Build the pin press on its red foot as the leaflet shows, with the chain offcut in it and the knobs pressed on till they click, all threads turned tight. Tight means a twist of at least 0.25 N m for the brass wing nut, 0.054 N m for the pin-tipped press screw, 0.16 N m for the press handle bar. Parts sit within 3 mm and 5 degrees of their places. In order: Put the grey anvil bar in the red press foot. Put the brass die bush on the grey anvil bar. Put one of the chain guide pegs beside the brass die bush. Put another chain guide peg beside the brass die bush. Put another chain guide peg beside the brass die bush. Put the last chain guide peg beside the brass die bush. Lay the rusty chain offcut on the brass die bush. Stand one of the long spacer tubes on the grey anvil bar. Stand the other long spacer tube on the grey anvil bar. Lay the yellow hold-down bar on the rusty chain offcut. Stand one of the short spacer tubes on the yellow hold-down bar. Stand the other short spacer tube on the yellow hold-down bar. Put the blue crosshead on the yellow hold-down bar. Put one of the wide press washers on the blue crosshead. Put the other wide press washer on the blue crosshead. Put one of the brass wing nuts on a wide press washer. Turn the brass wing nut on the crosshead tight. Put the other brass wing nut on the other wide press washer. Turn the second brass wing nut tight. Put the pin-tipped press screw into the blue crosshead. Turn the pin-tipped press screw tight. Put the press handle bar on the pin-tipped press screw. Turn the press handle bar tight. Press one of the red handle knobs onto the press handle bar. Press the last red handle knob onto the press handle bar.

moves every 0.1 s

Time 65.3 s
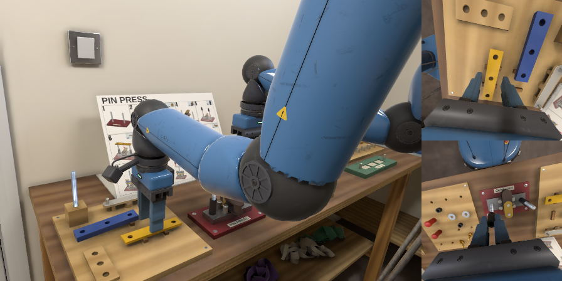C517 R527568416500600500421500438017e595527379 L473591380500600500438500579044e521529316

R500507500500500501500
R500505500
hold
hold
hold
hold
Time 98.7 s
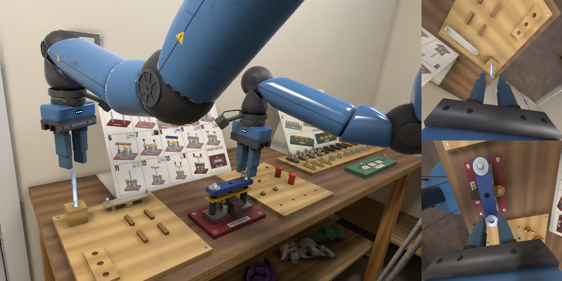C517 R527574416500600501438500579027e597528378 L429563388500600500463500407028e490511337

hold
R500504500
R499507501
R500505501
R500501500
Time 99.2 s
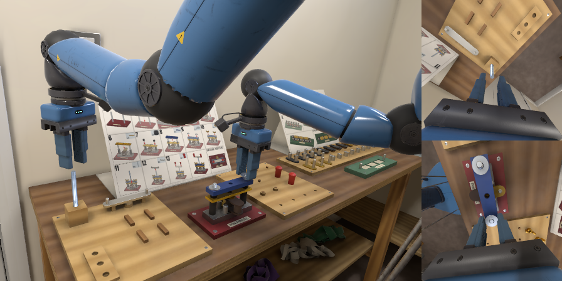C517 R527575416500600500438500579027e597528378 L429563388500600500463500407028e490511337

hold
hold
R500503500
R500507500
R500505500
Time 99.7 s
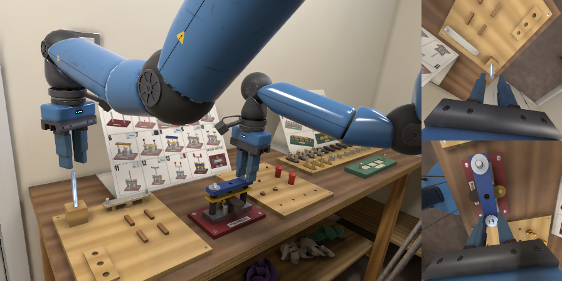C517 R527577416500600500438500579027e597528378 L429563388500600500463500407028e490511337

hold
hold
R500500500500500500510
R500500500500500500509
hold
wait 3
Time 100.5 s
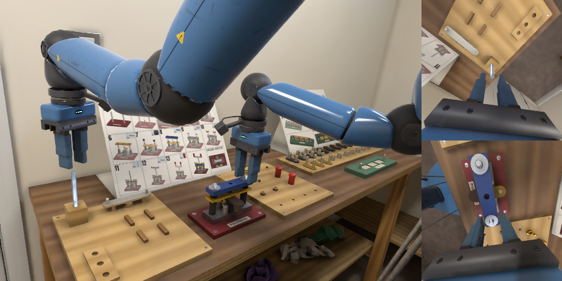C517 R527577416500600500438500579036e597528378 L429563388500600500463500407028e490511337

R500496501500498500500
R501489503500493500500
R501486506500485500500
R501488509500475500500
R502493512500468499500
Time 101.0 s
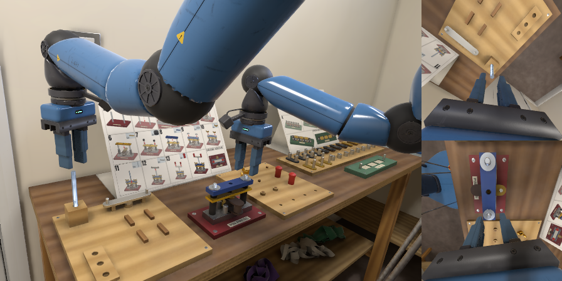C517 R528572419500600500421500562036e596527379 L429563388500600500463500407028e490511337

R502498514500465499500
R502502514500463500500
R502505514500463500500
R502507514500463500500
R502507514500463500500
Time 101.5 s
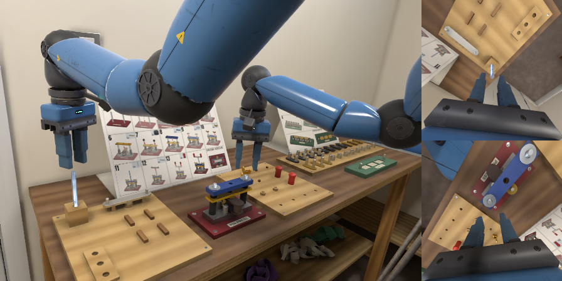C517 R528574427500600500400500496036e594526383 L429563388500600500463500407028e490511337

R502506514500463500500
R502506514500463500500
R502506514500463500500
R502506514500463500500
R503506514500462500500
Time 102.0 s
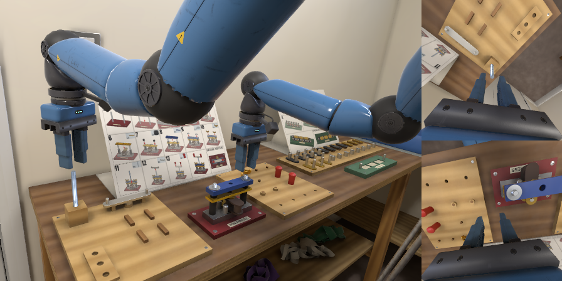C517 R529577434500600500423500437036e592525386 L429563388500600500463500407028e490511337

R502506514501462500500
R502507514501463500500
R502507514500463500500
R502506514500463500500
R502506514500463500500
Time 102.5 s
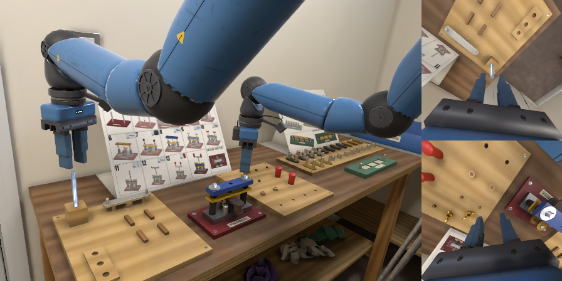C517 R530581442500600500484500401036e591523390 L429563388500600500463500407028e490511337

R502506514500463500500
R502506514500463500500
R502506514501463501500
R502506514501463501500
R502506514500463500500
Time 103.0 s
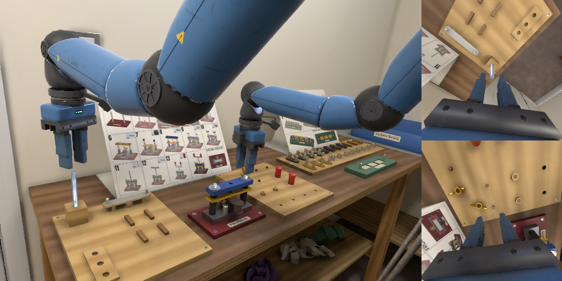C517 R531585451499600500559500419036e589521395 L429563388500600500463500407028e490511337

R503506514500463499500
R502506513501464500500
R502506513500466500500
R502505511500471500500
R501503508500479501500
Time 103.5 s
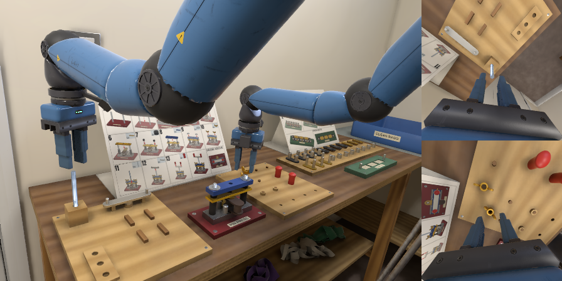C517 R532589458500600499596500473036e586518401 L429563388500600500463500407028e490511337

R501502504500487500500
hold
R500499500501499500500
hold
hold
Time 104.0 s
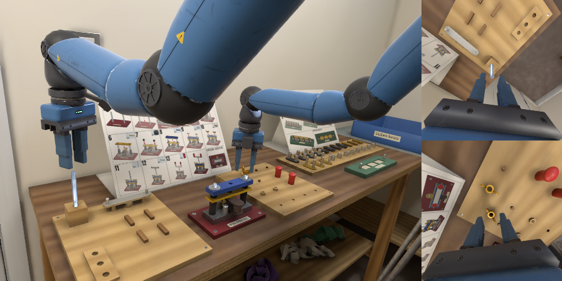C517 R532590459500600500599500484036e586518401 L429563388500600500463500407028e490511337

R499507500500502500500
R499515500500503500500
R500517500
R500516500500501501464
R500510500
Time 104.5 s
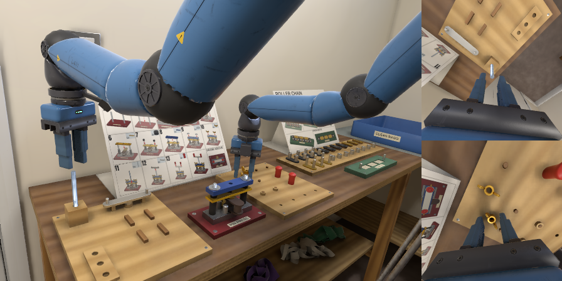C517 R532597459500600500598500481036e585516403 L429563388500600500463500407028e490511337

hold
hold
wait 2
R500500500
hold
hold
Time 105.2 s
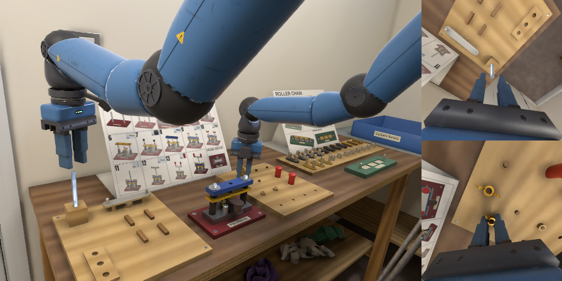C517 R532598459499600500598500481016e585516403 L429563388500600500463500407028e490511337

R499491496500501500500
R496482489500502500500
R490479475500505500500
R483477463500509499500
R480475455500510499500
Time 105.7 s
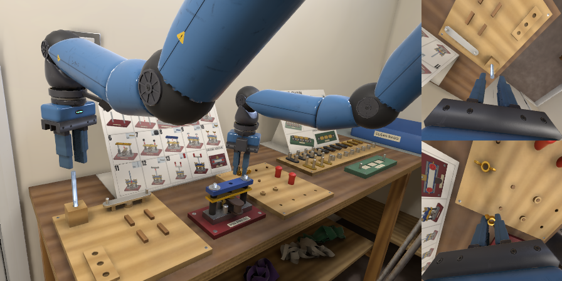C517 R527587447500600501596500471016e587520395 L429563388500600500463500407028e490511337

R479474452499510500500
R479475451499511500500
R478475451499511500500
R478478450499511500500
R478482450499512500500
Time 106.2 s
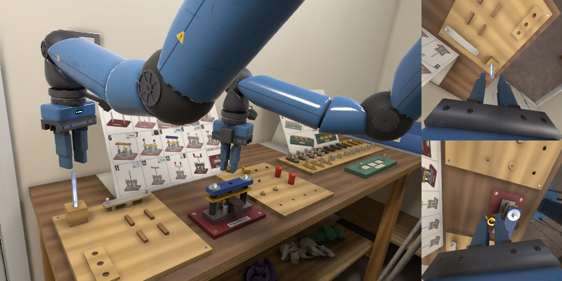C517 R516575422500600500589500454016e586524384 L429563388500600500463500407028e490511337

R478487451499511500500
R479492454499510500500
R484499465500508500500
R490505477500505500500
R495505489 L500500500
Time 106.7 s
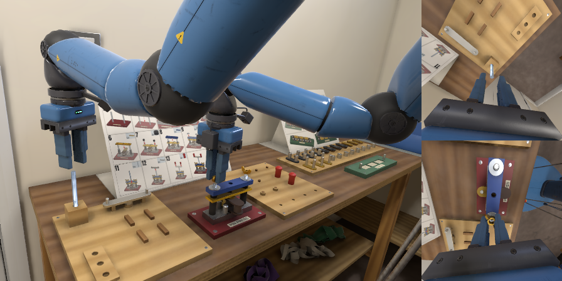C517 R507572400500600501580500440016e583523377 L429563388500600500463500407028e490511337

R499501497499501500500
hold
hold
R500502500500499501500
R500504500500498501500
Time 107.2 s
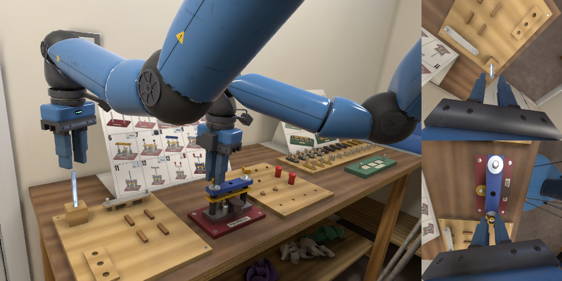C517 R507573400499600500580500440016e583523377 L429563388500600500463500407028e490511337

R500505500500498500500
R500505500
hold
hold
hold
R500501500500524500500
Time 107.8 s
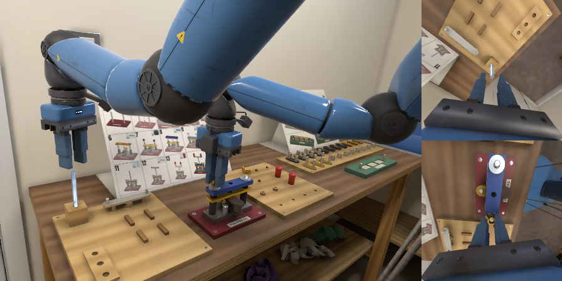C517 R507575400500600500581500441016e583523377 L429563388500600500463500407028e490511337

R500501500500548500500
R500501500500556500500
R500501500500557500500
R500501500500557500500
R500501500500553500529
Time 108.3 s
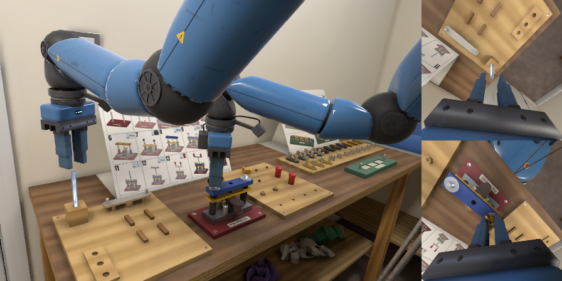C517 R507575400500600500493500400016e583523377 L429563388500600500463500407028e490511337

R500501500500533500500
R500501500500512500500
hold
hold
hold
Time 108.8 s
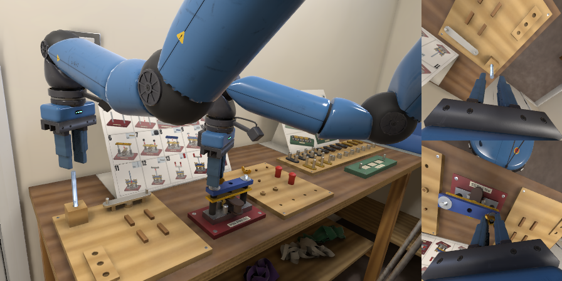C517 R507575400500600500464500407016e583523377 L429563388500600500463500407028e490511337

hold
hold
hold
hold
hold
R502499504
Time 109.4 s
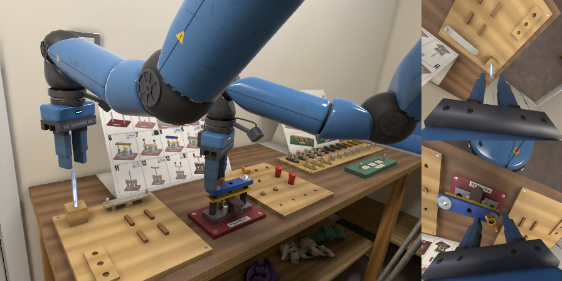C517 R507575400500600500464500407045e583523377 L429563388500600500463500407028e490511337

R502499509
R491499514500496500500
R481499517500493500500
R486499519500492500500
R499500520500492500500
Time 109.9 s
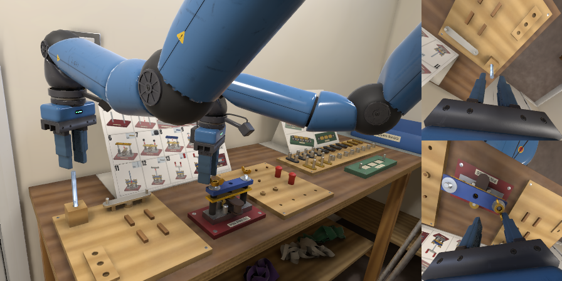C517 R502575408500600500472500404046e577520381 L429563388500600500463500407028e490511337

R514500515501492500500
R526500507501492501500
R531500496500491500500
R528501488500491499500
R515501482500492500500
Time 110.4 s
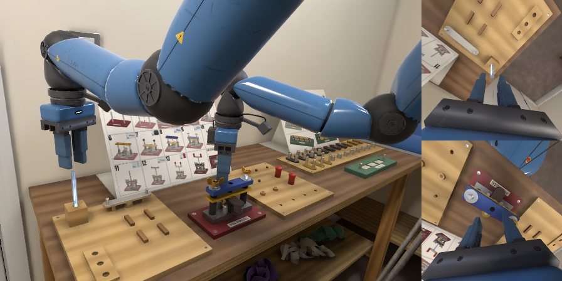C517 R514575409500600500488500401045e587525379 L429563389500600500463500407028e490511337

R500500480500492500500
R484500483500491499500
R472500488500491500500
R466500497500492500500
R466499506500492500500
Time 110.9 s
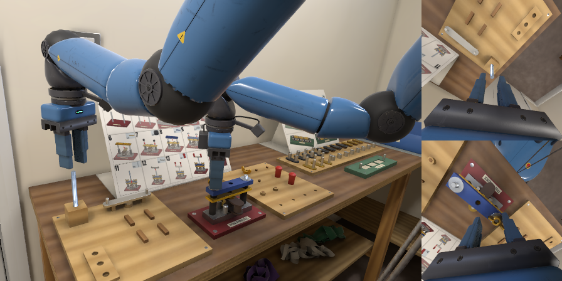C517 R505575403500600501504501400045e580522378 L429563388500600500463500407028e490511337

R478499514500492501500
R493499519500492501500
R509499519500492501500
R522499516500492501500
R529501508500492500500
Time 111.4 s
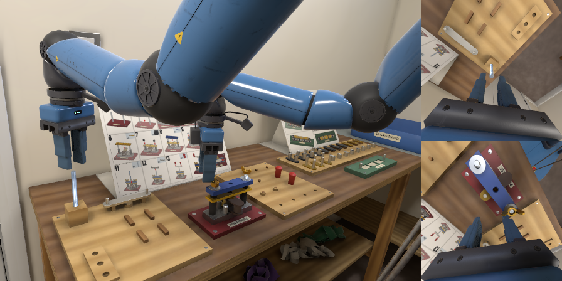C517 R503575411499600500520500402046e578520382 L429563388500600500463500407028e490511337

R530501500500491499500
R521501489500491500500
R507500482500492500500
R492500478500492499500
R479500478500491499500
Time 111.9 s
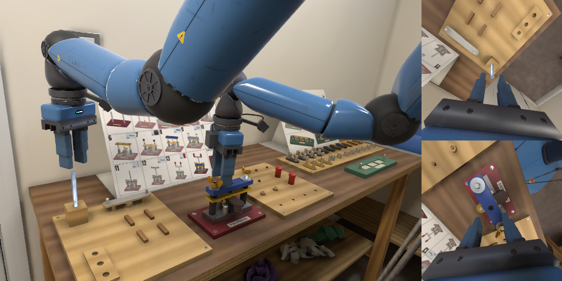C517 R510575406500600500536500407045e585524378 L429563389500600500463500407028e490511337

R469500484500491500500
R466500492500492501500
R474499504500492500500
R486499514500492500500
R500499521500492501500
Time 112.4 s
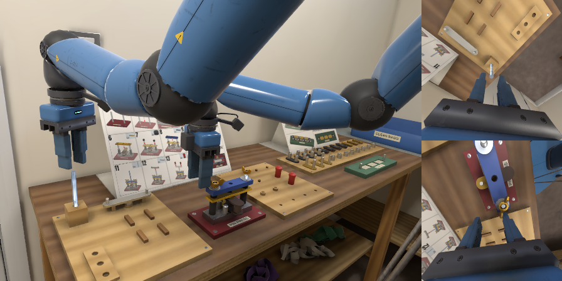C517 R497576403501600500549500413046e573518380 L429563388500600500463500407028e490511337

R514500523500492501500
R524500519500492500500
R528500511500491500500
R523501498500491500500
R514501486500492500500
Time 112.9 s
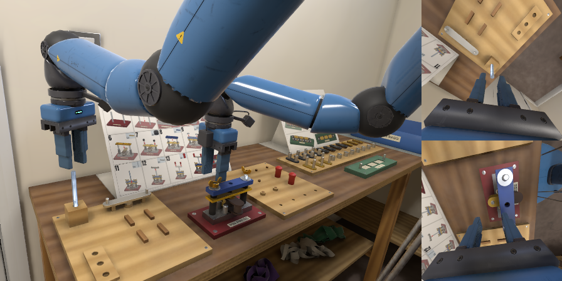C517 R507576411499600500564500423045e581522381 L429563389500600500463500407028e490511337

R501500476500492499500
R489500471500491499500
R478500474500491500500
R472500481500492500500
R475500494500492500500
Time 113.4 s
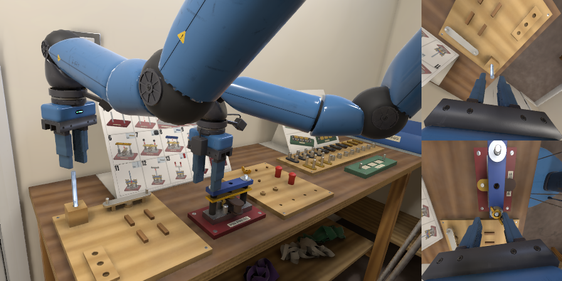C517 R500576399500600500576500435046e577521378 L429563388500600500463500407028e490511337

R481500508500492500500
R492499520500492501500
R504499527500492501500
R515500526500492500500
R522500521500491500500
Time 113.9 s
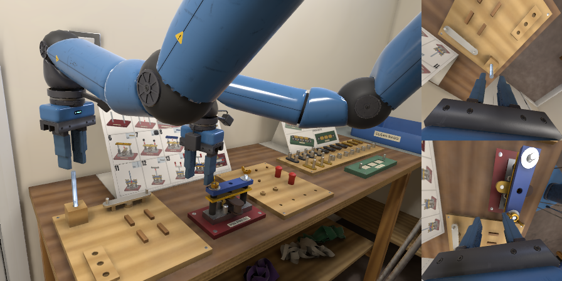C517 R498576408500600500585500447045e574518382 L429563388500600500463500407028e490511337

R523500507500491500500
R518500492501492500500
R508500479501492500500
R501501472500492500500
R502501477500495500500
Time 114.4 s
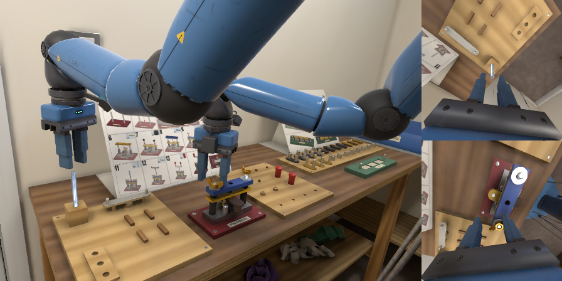C517 R505576405499600500592501460045e581522378 L429563389500600500463500407028e490511337

R506500487
R505499496
hold
hold
hold
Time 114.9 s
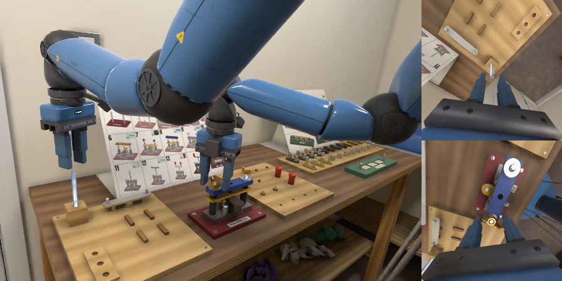C517 R507576400500600500593501463045e583524377 L429563388500600500463500407028e490511337

hold
R500500499500500500460
R500500499500500500460
R500500500500500500460
R500500500500500500460
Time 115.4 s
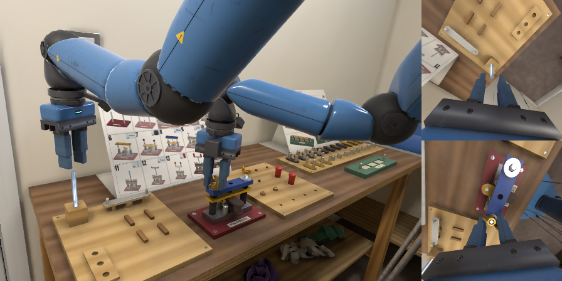C517 R507576400500600500593500463020e583524377 L429563388500600500463500407028e490511337

hold
R500499500
R500499500500503500500
R500499500500519500500
R500499500500535500500
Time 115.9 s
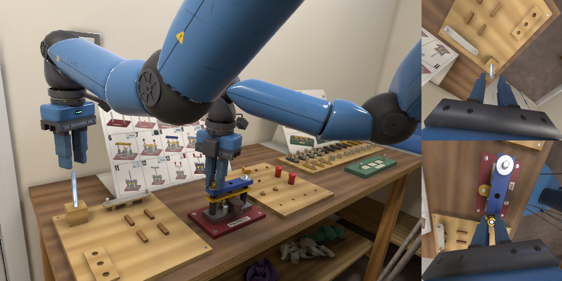C517 R507576400500600500587500451016e583524377 L429563388500600500463500407028e490511337

R500500500500542500500
R500500500500544500500
R500500500500544500500
R500500500500541500500
R500500500500526500500
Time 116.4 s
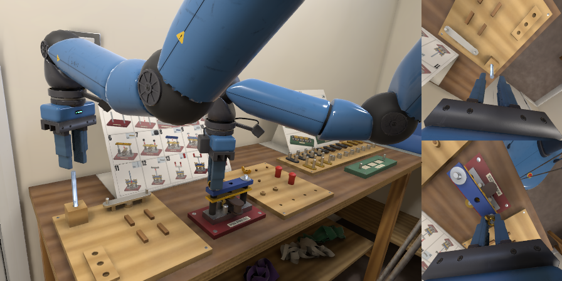C517 R507576400500600500522500402017e583523377 L429563388500600500463500407028e490511337

hold
hold
hold
R500500500500502501510
R500500500500502501509
hold
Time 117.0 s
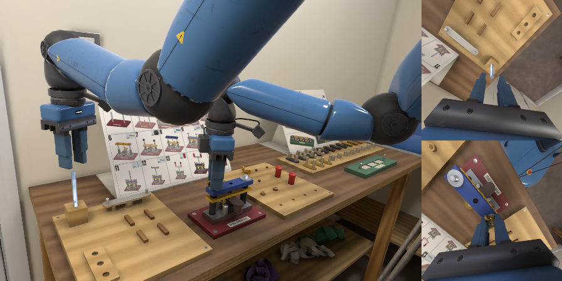C517 R507576400500600500519500402017e583524377 L429563388500600500463500407028e490511337

hold
hold
hold
R500495500
R500487500
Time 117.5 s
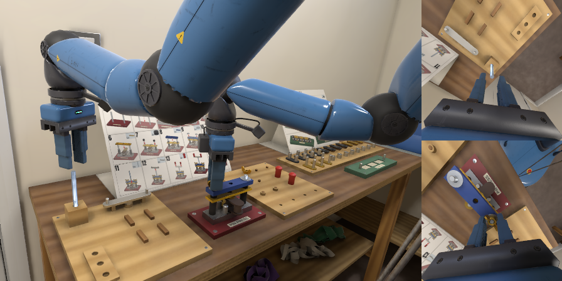C517 R507576400499600500518500402026e583524377 L429563388500600500463500407028e490511337

R502482504500501500500
R506482512500503499500
R511488525500506499510
R517498540500509500500
R521508548500511500500
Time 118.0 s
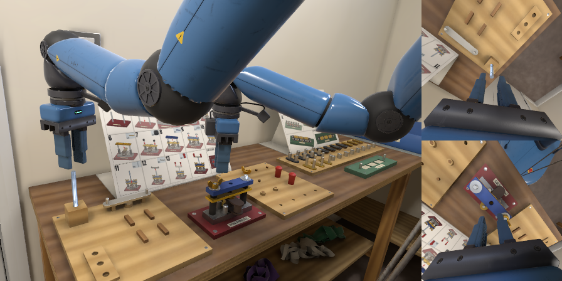C517 R511569411500600500509500400026e584523381 L429563388500600500463500407028e490511337

R521514550500511500500
R521516550500511500500
R521516549500512500500
R520516549501512500500
R521516549501511500500
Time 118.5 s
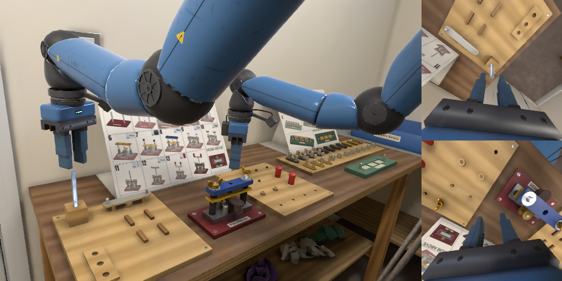C517 R523578439500600500486500401036e586522391 L429563388500600500463500407028e490511337

R521516549501511500500
R521516549501511500500
R520515548501511500500
R518515545500511500500
R515512538500509500500
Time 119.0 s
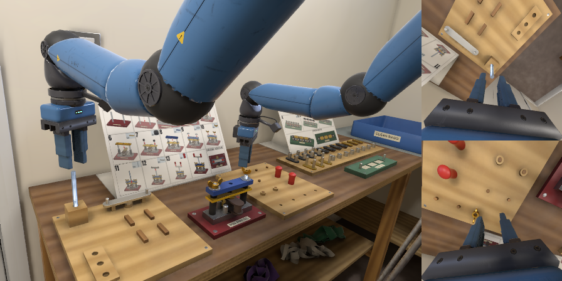C517 R533586464500600500468500405036e585515406 L429563388500600500463500407028e490511337

R511508527501506500500
R507504516501504500500
R503501506
R500499501501500500500
hold
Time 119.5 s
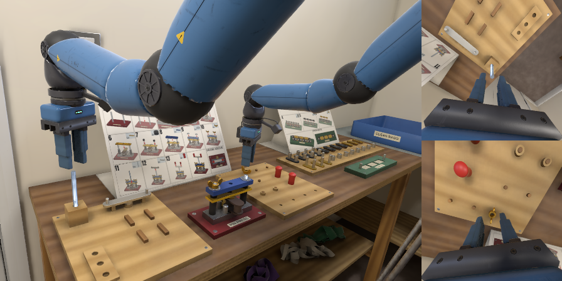C517 R537589474500600500460500409036e584510413 L429563388500600500463500407028e490511337

hold
R499508499
R499515499500501500500
R500517500
R500516500500500500464
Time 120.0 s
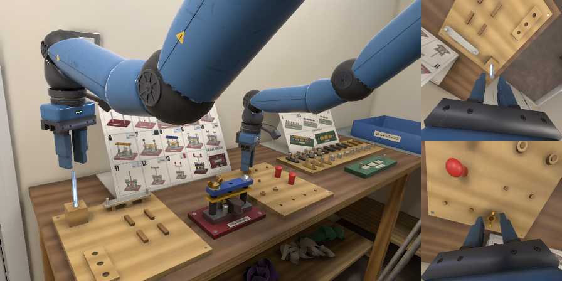C517 R537594474500600500459500409036e582508414 L429563388500600500463500407028e490511337

R500510500
hold
hold
hold
hold
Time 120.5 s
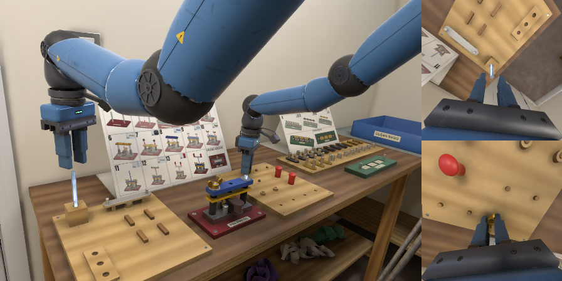C517 R537598474500600500459500409016e581507416 L429563388500600500463500407028e490511337

R500500500
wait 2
R500497500e501498499 L500497500
R500491500e501492499 L500490500e500491500
R500483499e501485499 L500483500e500484500
R500479499e501481499 L501479499e500481500
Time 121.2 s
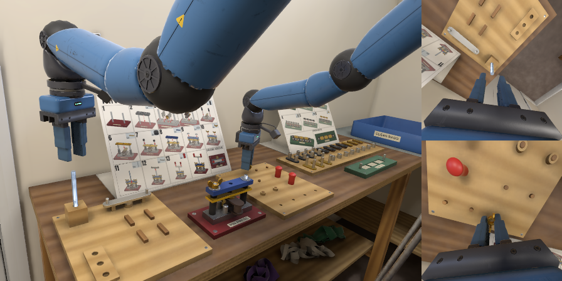C517 R536592474500600500459500409016e581504415 L429558389500600500463500407028e490507337

R501480499e500480500 L501480499e501481500
R501486500e499483501 L500487500e500485500
Re499491501 L500495500e500493500
hold
hold
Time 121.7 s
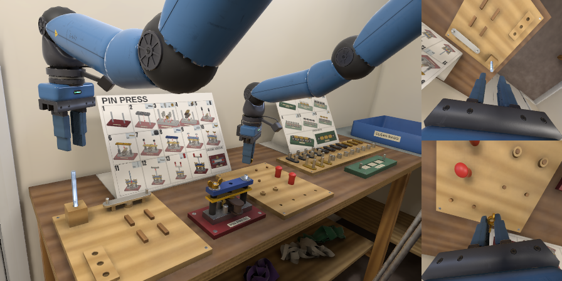C517 R537588474500600500459500409016e581497416 L429553388500600500463500407028e490501337

hold
hold
R498495489500505500500
R496492478500511500500
R494488464500517500500
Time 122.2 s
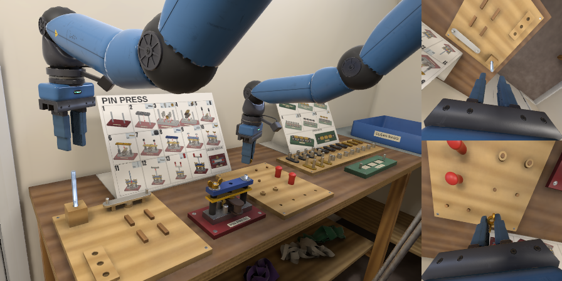C517 R536586470500600500452500412016e583502410 L429553389500600500463500407028e490501337

R492484453500523500500
R491482446500526500500
R491481443499527500500
R491481443499528500500
R490482443499528500500
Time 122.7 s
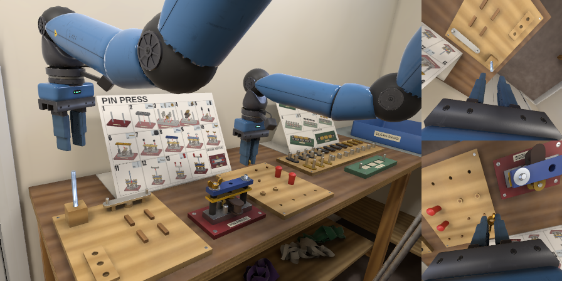C517 R531575437500600501413500450016e592515389 L429553388500600500463500407028e490501337

R490484445499527500500
R491489449499525500500
R493497460499519500500
R496504474500513500500
R498505487
